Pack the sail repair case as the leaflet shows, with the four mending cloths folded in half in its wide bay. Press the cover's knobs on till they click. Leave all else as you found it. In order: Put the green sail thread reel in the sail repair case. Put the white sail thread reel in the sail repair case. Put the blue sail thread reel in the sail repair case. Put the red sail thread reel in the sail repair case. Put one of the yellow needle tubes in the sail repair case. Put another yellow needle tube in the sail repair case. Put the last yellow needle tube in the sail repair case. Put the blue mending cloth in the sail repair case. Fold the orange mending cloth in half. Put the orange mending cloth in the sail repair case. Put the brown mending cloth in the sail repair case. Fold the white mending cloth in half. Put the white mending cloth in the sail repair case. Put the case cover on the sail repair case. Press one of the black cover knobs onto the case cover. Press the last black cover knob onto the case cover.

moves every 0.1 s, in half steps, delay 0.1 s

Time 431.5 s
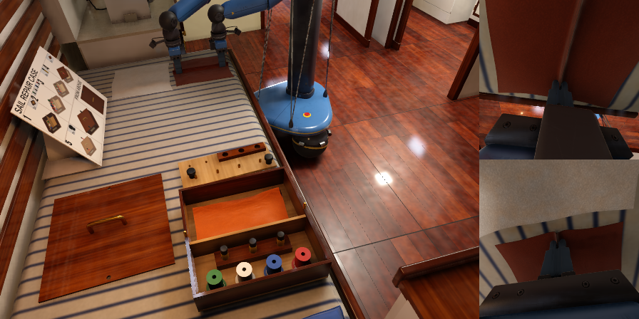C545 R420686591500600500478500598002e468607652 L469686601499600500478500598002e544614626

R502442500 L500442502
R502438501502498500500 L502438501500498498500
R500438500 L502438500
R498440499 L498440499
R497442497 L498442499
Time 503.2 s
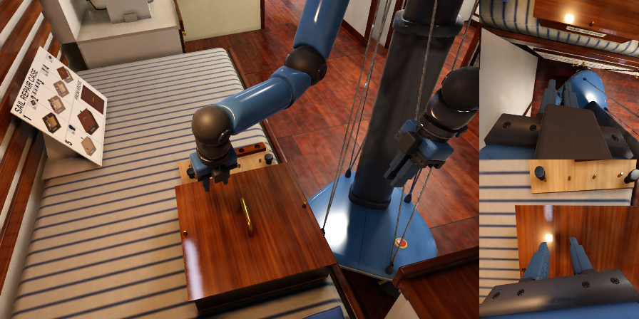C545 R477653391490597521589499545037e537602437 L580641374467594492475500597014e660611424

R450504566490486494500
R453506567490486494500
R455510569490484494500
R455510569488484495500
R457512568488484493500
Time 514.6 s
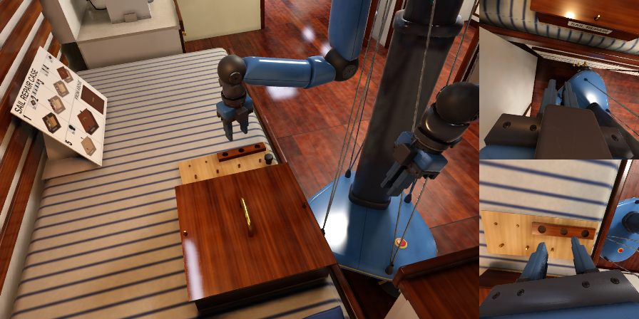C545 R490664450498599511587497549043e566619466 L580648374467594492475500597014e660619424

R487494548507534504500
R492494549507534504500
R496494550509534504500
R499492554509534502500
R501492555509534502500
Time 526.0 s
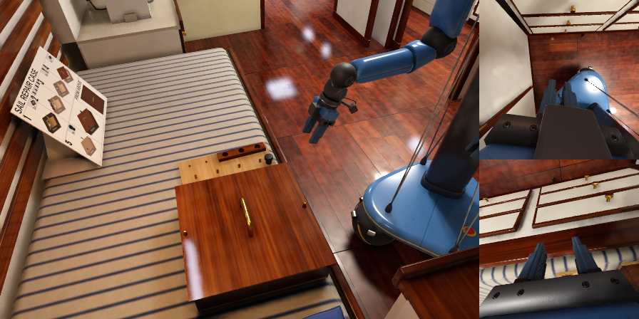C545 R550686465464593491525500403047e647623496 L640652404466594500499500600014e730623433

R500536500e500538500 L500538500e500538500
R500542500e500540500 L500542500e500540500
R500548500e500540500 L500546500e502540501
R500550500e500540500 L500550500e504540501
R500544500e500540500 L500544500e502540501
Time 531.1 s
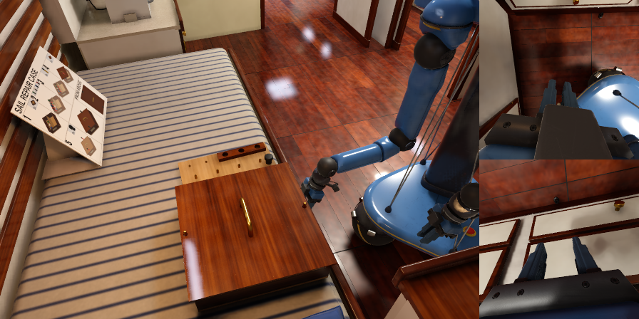C545 R550783465464593491525500403047e647719496 L640749404466594500499500600014e730719433

R500528500e500530500 L502528501e500530500
R500536500e500536500 L500534500e500536500
R500544500e500540500 L500544500e500540500
R500552500e500542500 L500552500e502542501
R500550500e500542500 L500550500e502542501
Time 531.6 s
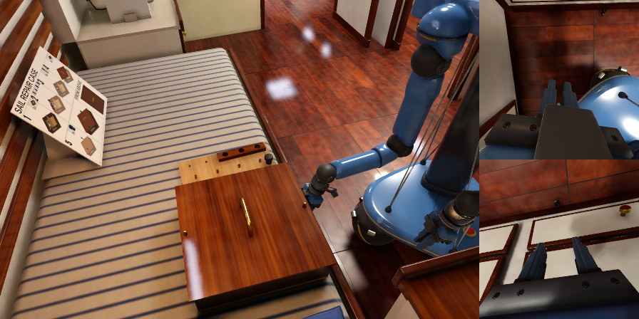C545 R550794465464593491525500403047e646729496 L640760404466594500499500600014e730729433

R500542500e500540500 L500542500e500540500
R500538500e500540500 L500540500e500540500
R500540500e500540500 L500540500e500540500
R500538500e500540500 L500538500e500540500
R500540500e500540500 L500540500e500540500
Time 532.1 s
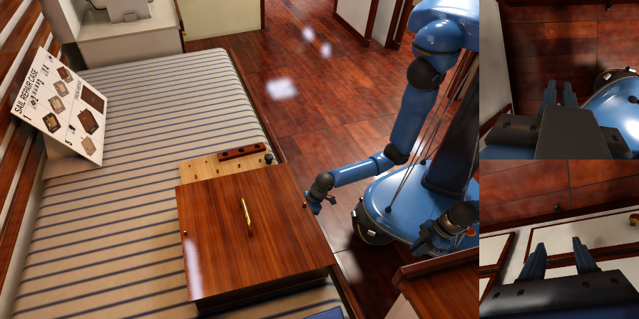C545 R550806465464593491525500403047e646740496 L640772404466594500499500600014e731740433

R500540500e500540500 L500538500e500540500
R500538500e500540500 L500536500e500540500
R500538500e500540500 L500540500e500540500
R500538500e500540500 L500540500e500540500
R500540500e500540500 L500540500e500540500
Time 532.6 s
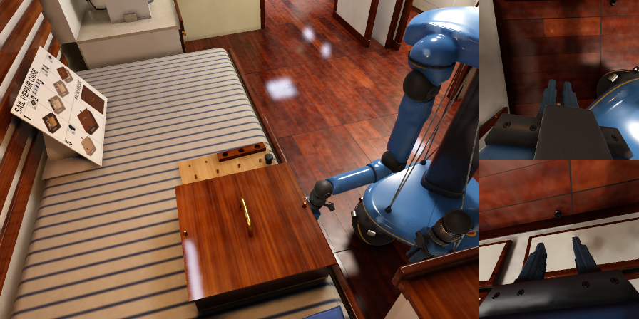C545 R550817465464593491525500403047e646751496 L640783404466594500499500600014e731751433

R500538500e500540500 L500538500e500540500
R500538500e500540500 L500540500e500540500
R500540500e500540500 L500540500e500540500
R500540500e500540500 L500538500e500540500
R500540500e500540500 L500540500e500540500
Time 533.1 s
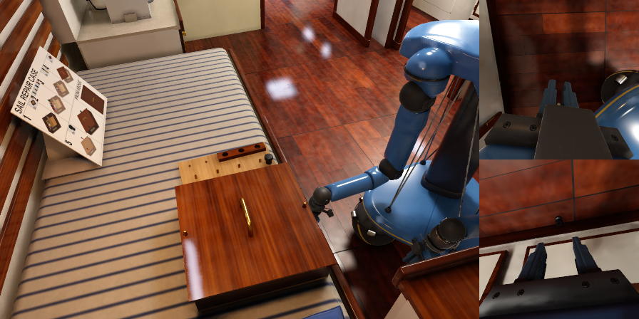C545 R550828465464593491525500403047e646762496 L640794404466594500499500600014e730762433

R500540500e500540500 L500540500e500540500
R500540500e500540500 L500540500e500540500
R500538500e500540500 L500538500e500540500
R500536500e502540500 L500536500e500540500
R500532500e502540501 L500532500e498540499
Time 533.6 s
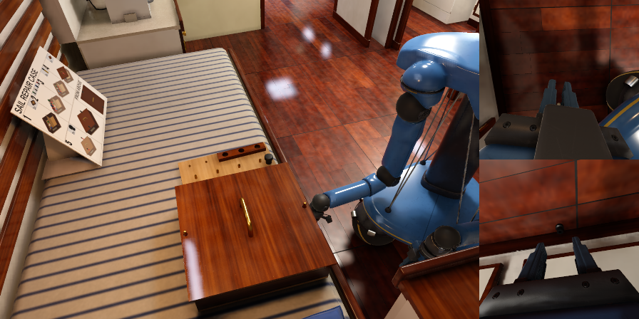C545 R550839465464593491525500403047e646774496 L640805404466594500499500600014e730773433

R500524500e502538501 L500524500e496538499
R500514500e502524500 L500514500e498524499
R500506500 L500506500
hold
hold
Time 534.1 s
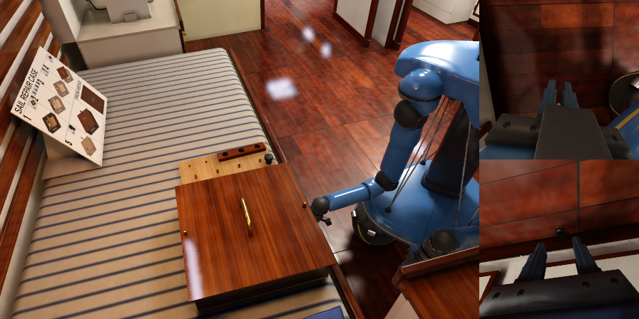C545 R550842465464593491525500403047e647779496 L640808404466594500499500600014e730779433

hold
hold
R491510498499500504497
R480522495498500509500
R469532491498500515500
R460538489495500520500
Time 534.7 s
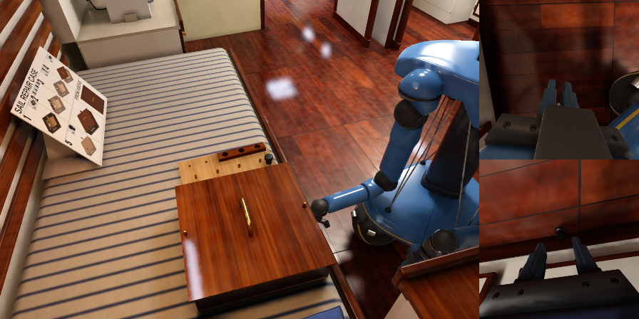C545 R546846464458590490525500403044e645779496 L640808404466594500499500600014e730779433

R456542488495500522495
R456542490495500520494
R469532491496500516500
R480518495499500511500
R491508498499500504500
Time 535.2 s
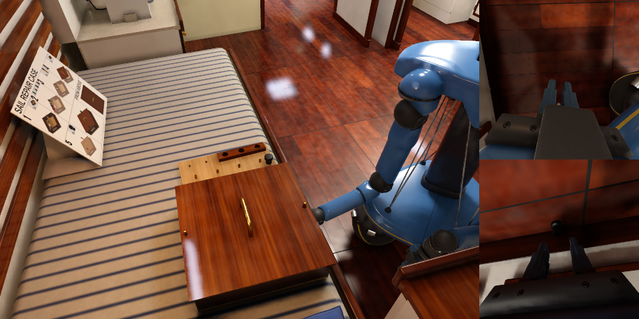C545 R536856461445582486524500403038e639779494 L640808404466594500499500600014e730779433

hold
hold
hold
R500502500
R498506499
R496510499
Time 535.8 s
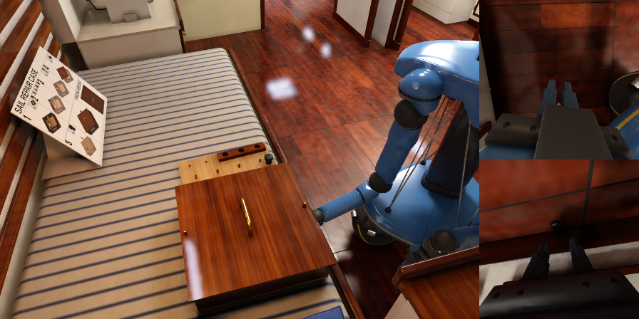C545 R536857461445582486524500403038e639778493 L640808404466594500499500600014e730779433

R496510499
R496510499
R496510499
R498510500
R498510499
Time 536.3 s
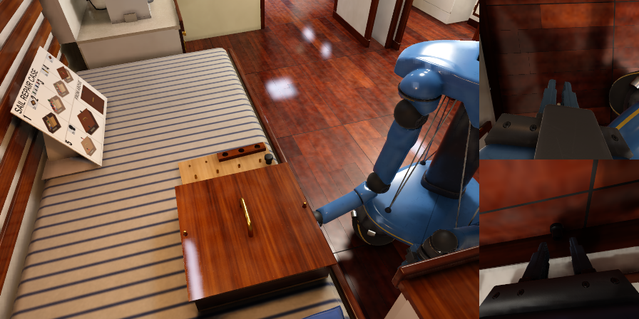C545 R535860461444582486524500403038e636778493 L640808404466594500499500600014e730779433

R498510499
R496510499
R496510499
R498510499
R498510499
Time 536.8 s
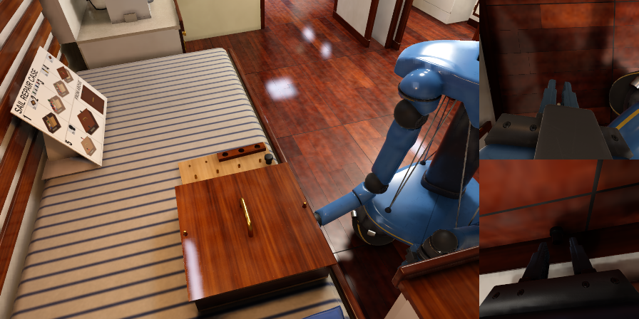C545 R534863461444582486524500403038e634778492 L640808404466594500499500600014e730779433

R496510499
R496510499
R498510500
R496510499
R496510499
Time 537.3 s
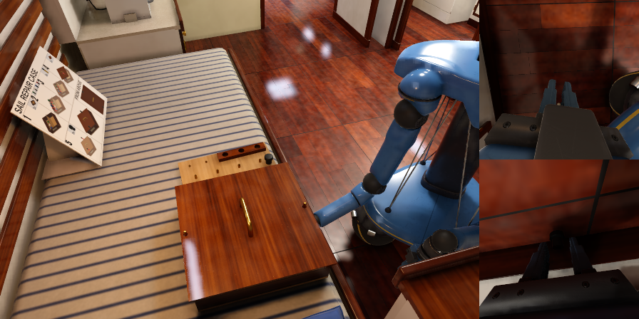C545 R533866460444582486524500403038e631777491 L640808404466594500499500600014e730779433

hold
R500502500
hold
hold
R500498500500500500496
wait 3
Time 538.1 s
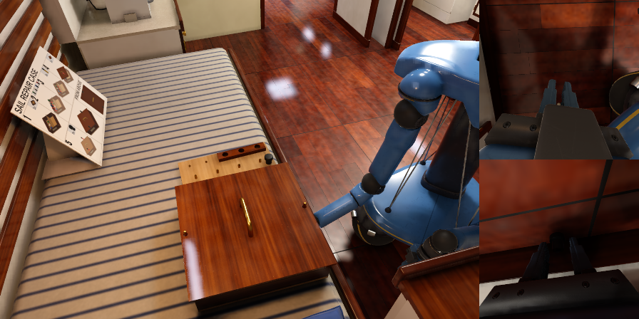C545 R533866460444582486524500403034e630777491 L640808404466594500499500600014e730779433

R500500500500500500496
hold
R500500500500500500496
hold
R500498500500500500496
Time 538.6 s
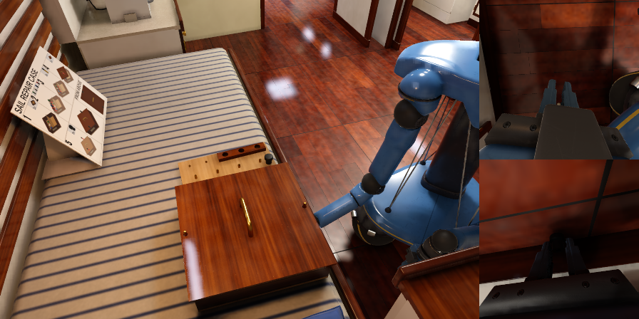C545 R533866460445582486524500403026e630777491 L640808404466594500499500600014e730779433

hold
R500500500500500500496
hold
R500500500500500500496
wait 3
R502492501
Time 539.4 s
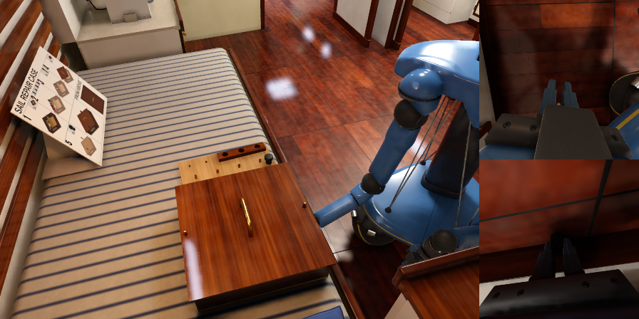C545 R533866460444582486524500403018e630777491 L640808404466594500499500600014e730779433

R506482501
R511470501501500498500
R516462504501500496500
R516460504501500496500
R518462506502500493500
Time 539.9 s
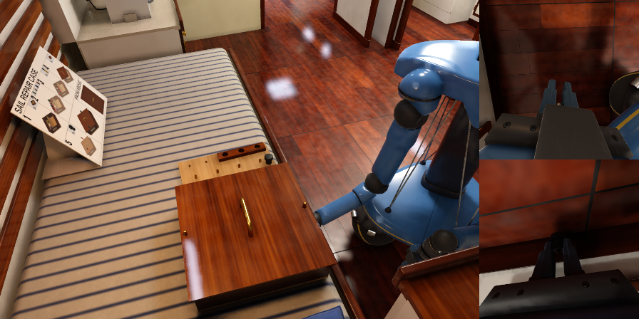C545 R535859461446583486524500403018e637778493 L640808404466594500499500600014e730779433

R520462505502500491500
R524464504503500487500
R524466506504500484500
R525466508504500484500
R525470508503500487500
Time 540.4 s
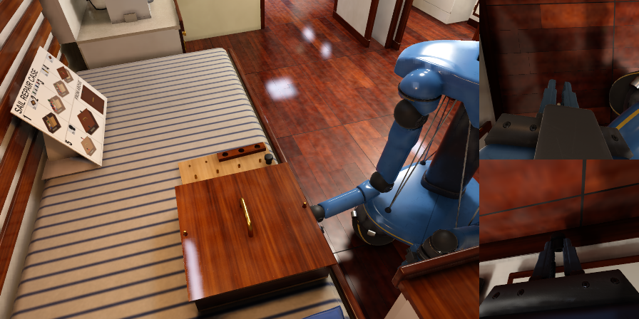C545 R542849463456589489524500403018e642779494 L640808404466594500499500600014e730779433

R522474507501500489500
R517480504502500491500
R511486503502500493500
R507494502
hold
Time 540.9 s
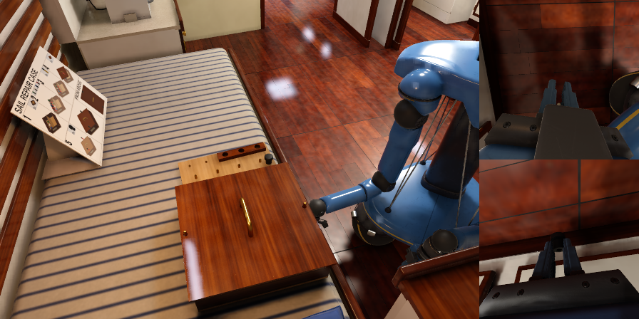C545 R546843464463593491525500403018e643779495 L640808404466594500499500600014e730779433

R500500500
hold
hold
R500496500 L500496500
R500490500e500490500 L500490500e500490500
R500484500e500482500 L500482500e500482500
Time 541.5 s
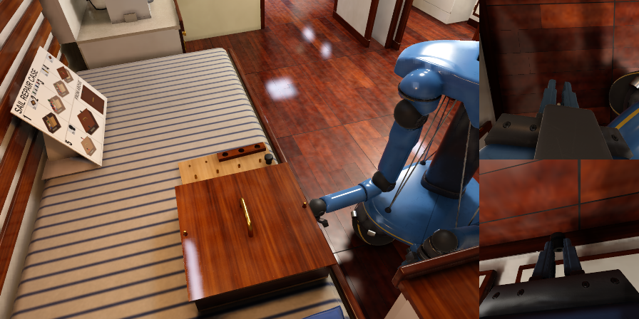C545 R547843464463593491525500403018e643778495 L640807404466594500499500600014e730778433

R500478500e500476500 L500478500e500476500
R500472500e500472500 L500472500e500472500
R500464500e500464500 L500466500e500464500
R500460500e500460500 L500460500e500460500
R500454500e500458500 L500454500e500458500
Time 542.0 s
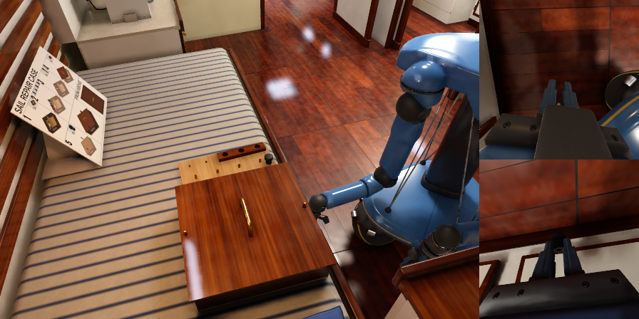C545 R547834464463593491525500403018e643769495 L640799404466594500499500600014e730769433

R500448500e502458500 L500448500e498458499
R500450500e502458500 L500450500e498458499
R500458500e500458500 L500458500e500458500
R500458500e500458500 L500458500e500458500
R500458500e500458500 L502458500e500458500
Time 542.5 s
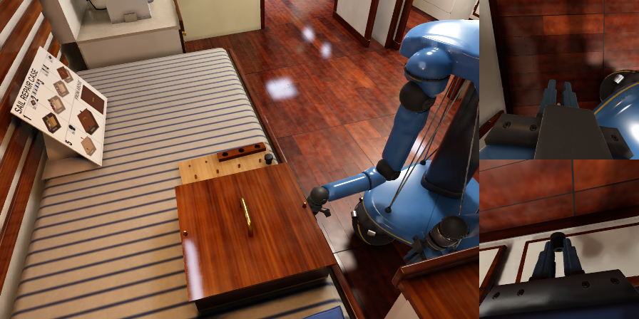C545 R547821464463593491525500403018e643758495 L640786404466594500499500600014e729758433

R500458500e500458500 L500460500e500458500
R500458500e500458500 L500460500e500458500
R500458500e500458500 L500456500e500458500
R500456500e500458500 L500456500e500458500
R500458500e500458500 L500460500e500458500
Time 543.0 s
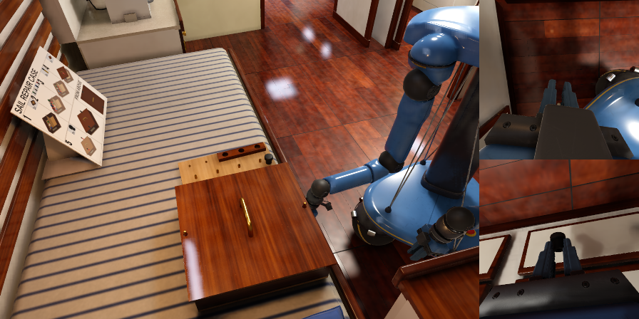C545 R547809464463593491525500403018e643746495 L640774404466594500499500600014e729746433

R500458500e500458500 L500458500e500458500
R500460500e500458500 L500458500e500458500
R500456500e500458500 L500456500e500458500
R500458500e500458500 L500458500e500458500
R500456500e500458500 L500456500e500458500
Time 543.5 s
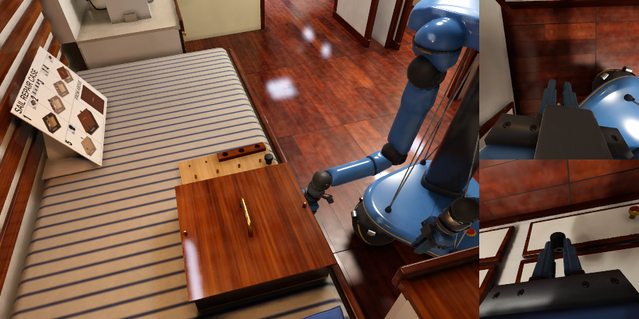C545 R547798464463593491525500403018e643735495 L640762404466594500499500600014e729734433

R500458500e500458500 L500458500e500458500
R500460500e500458500 L500460500e502458500
R500458500e500458500 L500458502e500458500
R500456500e500458500 L500458502e500458500
R500456500e500458500 L500456500e500458500
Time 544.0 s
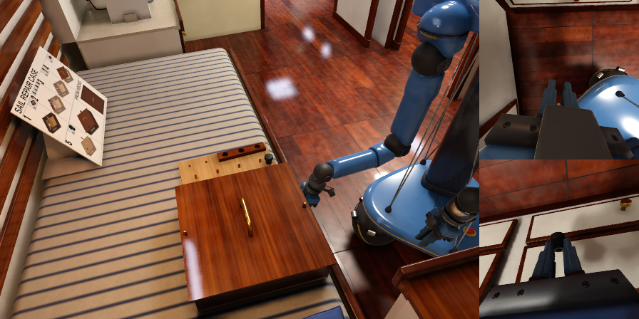C545 R546786464463593491525500403018e643723495 L640751404466594500499500600014e729723433

R500458500e500458500 L502458500e500458500
R500458500e500458500 L500458500e500458500
R500460500e500458500 L500460500e500458500
R500458500e500458500 L500458500e500458500
R500456500e500458500 L500458500e500458500
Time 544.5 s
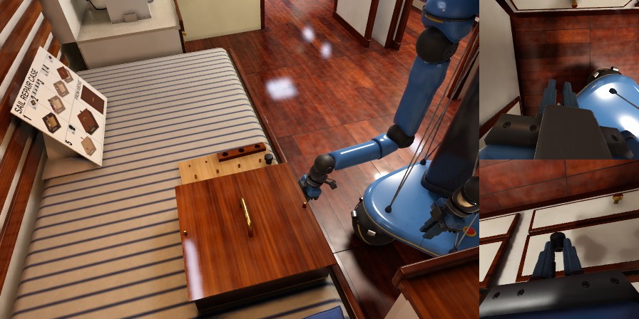C545 R546775464463593491525500403018e643711495 L640739404466594500499500600014e729711433

R500456500e500458500 L500458500e500458500
R500460500e500458500 L500458500e500458500
R500458500e500458500 L500456500e500458500
R500458500e500458500 L500458500e500458500
R500458500e500458500 L500460500e500458500
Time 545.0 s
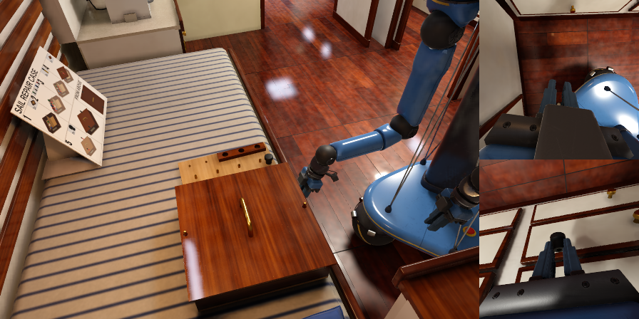C545 R546763464463593491525500403018e643700495 L640728404466594500499500600014e729700433

R500458500e500458500 L500458500e500458500
R500456500e500458500 L500456500e500458500
R500458500e500458500 L500458500e500458500
R500458500e500458500 L500458500e500458500
R500460500e500458500 L500460500e500458500
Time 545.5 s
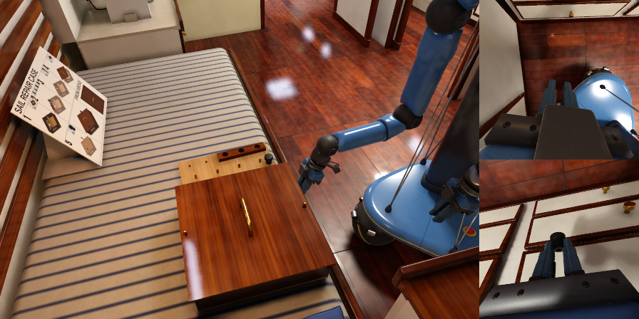C545 R546751464463593491525500403018e643688495 L640716404466594500499500600014e729688433

R500464500e500458500 L500464500e502458501
R500470500e500460500 L502470500e505460503
R500476500e500470500 L500476500e502470501
R500482500e500482500 L500484500e500482500
R500490500e502492500 L500490500e500492500
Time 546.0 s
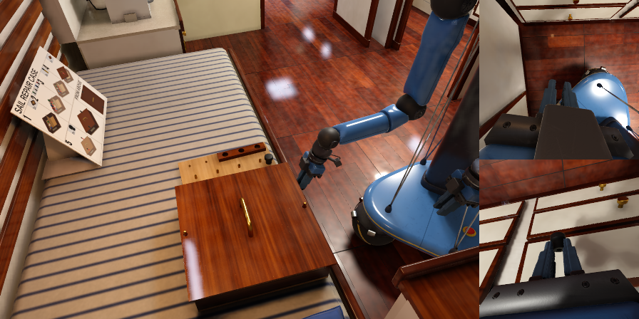C545 R546744464463593491525500403018e643679495 L640709404466594500499500600014e730679433

L500494500
hold
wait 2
R500494500 L500494500
R500488500e502488500 L500488500e500488500
R502478500e500478500 L500480500e500478500
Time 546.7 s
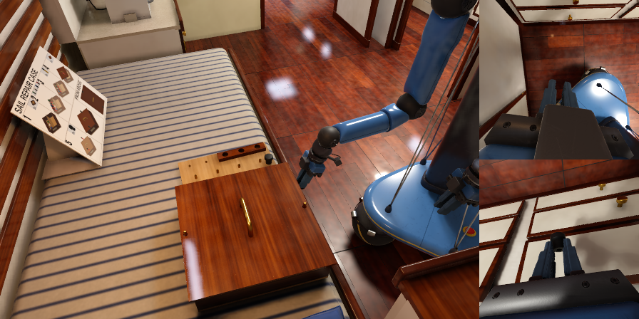C545 R546743464463593491525500403018e643678495 L640708404466594500499500600014e730678433

R502470500e500468500 L500472500e502468500
R500462500e500462500 L500462500e500462500
R500454500e500458500 L500454500e500458500
R500448500e502458500 L500448500e498458499
R500450502e502458500 L500450500e498458499
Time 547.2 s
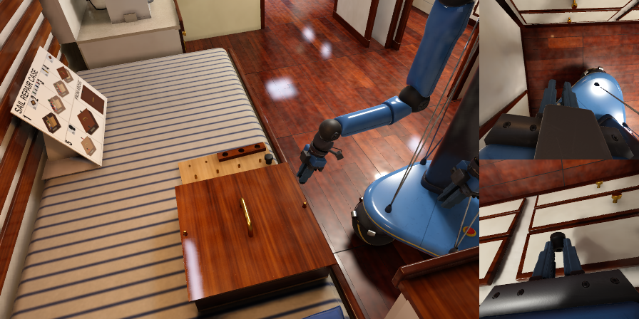C545 R547733464463593491525500403018e643668495 L640698404466594500499500600014e730668433

R500454500e500458500 L500452500e498458500
R500456500e500458500 L502456501e500458500
R500458500e500460500 L500458500e500460500
R500460500e500460500 L500462500e500460500
R500460500e500460500 L500460500e500460500
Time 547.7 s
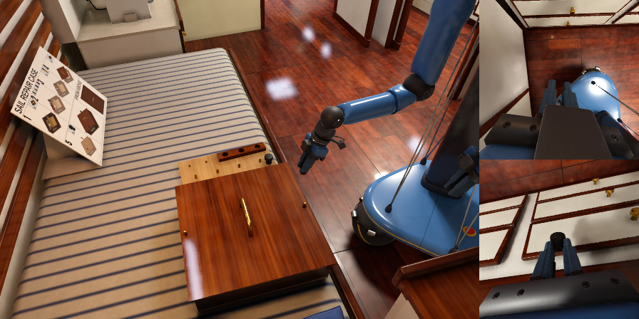C545 R547721464463593491525500403018e643656495 L640685404466594500499500600014e729656433

R500460500e500460500 L502460500e502460500
R500458500e500460500 L500458500e500460500
R500458500e500460500 L500460500e500460500
R500462500e500460500 L500462500e500460500
R500460500e500460500 L500460500e500460500
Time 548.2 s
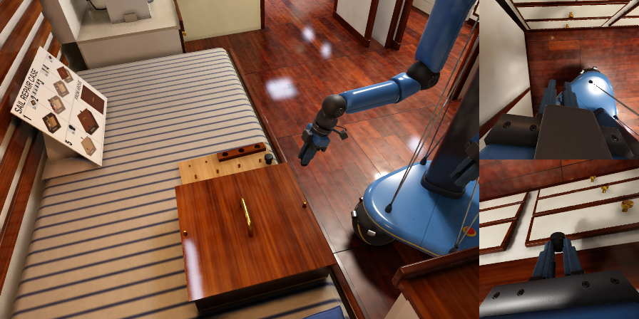C545 R547709464463593491525500403018e643645495 L640674404466594500499500600014e729645433

R500460500e500460500 L500460502e500460500
R500460500e500460500 L500460502e500460500
R500460500e500460500 L500460500e500460500
R500458500e500460500 L500458500e500460500
R500460500e500460500 L500460500e500460500
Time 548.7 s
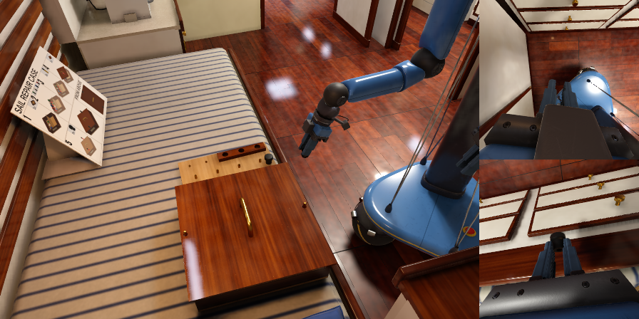C545 R546698464463593491525500403018e643634495 L640663404466594500499500600014e729634433

R500460500e500460500 L500460500e500460500
R500460500e500460500 L500460500e500460500
R500458500e500460500 L500460500e500460500
R500460500e500460500 L500460500e500460500
R500462500e500460500 L502462500e502460500
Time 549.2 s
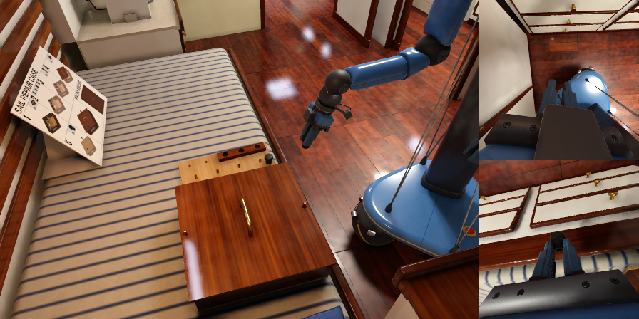C545 R546687464463593491525500403018e643623495 L640652404466594500499500600014e729623433

R500468500e500460500 L502468500e504460501
R500476500e500464500 L500476500e504464501
R500486502e500478500 L500486500e502480501
L500494500
R500498500
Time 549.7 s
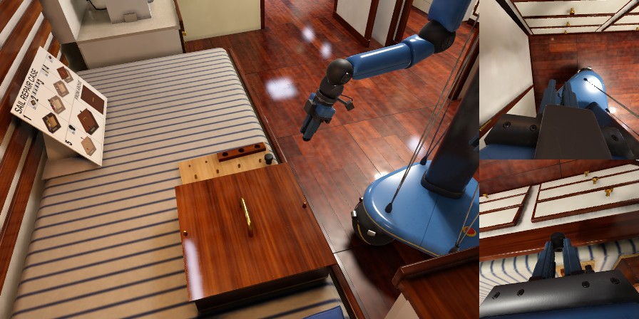C545 R546681464463593491525500403018e643616495 L640646404466594500499500600014e730616433

hold
hold
hold
B501500498
B505500492
B509500483
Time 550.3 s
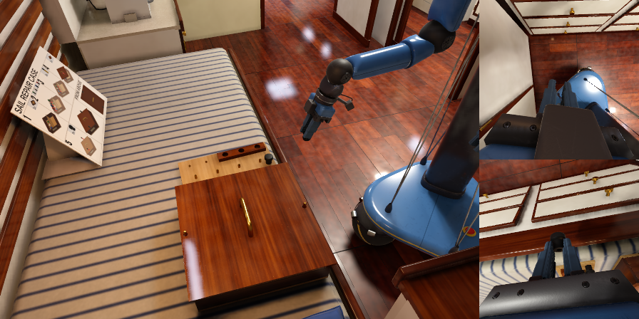C545 R546681465463593491524500403018e643616495 L640646404466594500499500600014e729616432

B514499475
B518499468
B522499462
B526498456
B529498449
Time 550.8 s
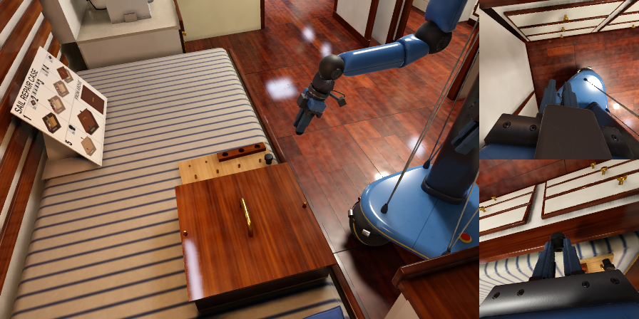C545 R539681475463593495513500401018e638616494 L625646404466594504511500599014e716616421

B532498443
B534497439
B537496435
B538496431
B540497429
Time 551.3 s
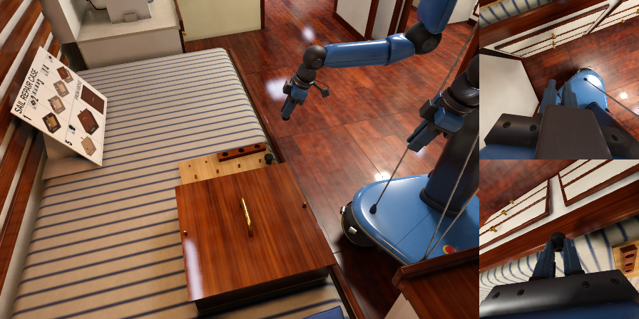C545 R530681499462593504490500401018e630616495 L597646410468594511533500594014e688616405

B541497427
B542496426
B541496426
B541496427
B540496428
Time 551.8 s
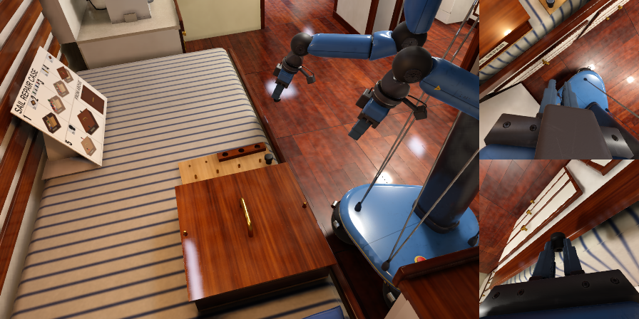C545 R525681529465593514462500407018e620616498 L565646425472594520558500581014e651616396

B539496431
B537497435
B535497438
B532497442
B529498448
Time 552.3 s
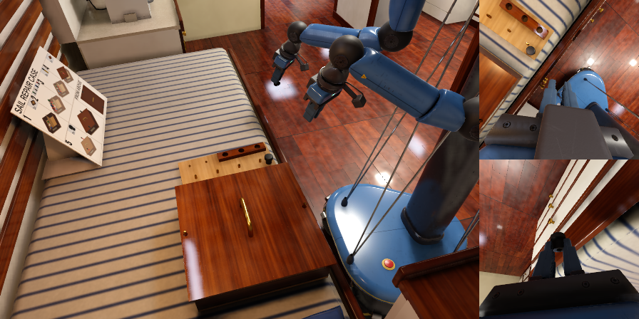C545 R529681558470593523440500420018e613616503 L541646447478594526577500564014e618616396

B525499454
R502498500 B522499461
B518499467
B515499474
B510500482
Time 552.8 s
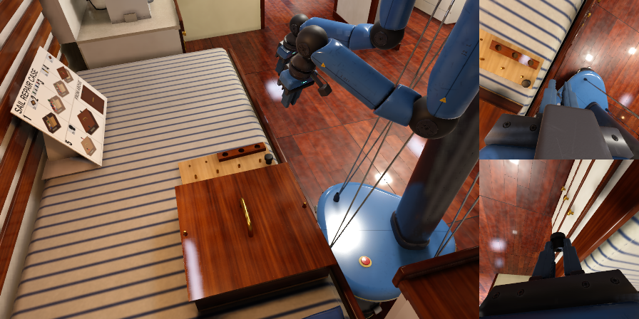C545 R535681574474593527429500430018e610616506 L529646462483594529586500551014e599616400

B506500490
hold
hold
hold
hold
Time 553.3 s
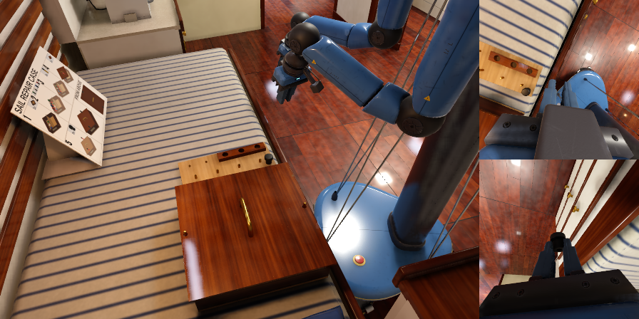C545 R536681576475593528427500432018e609616506 L528646465483594530587500549014e597616401

hold
R491496488494502499500 L497500497503498497500
R483488471487504497500 L496500491509496494503
R476480454482504494500 L492498485512492491500
R470476444476506494500 L491498482515490486505
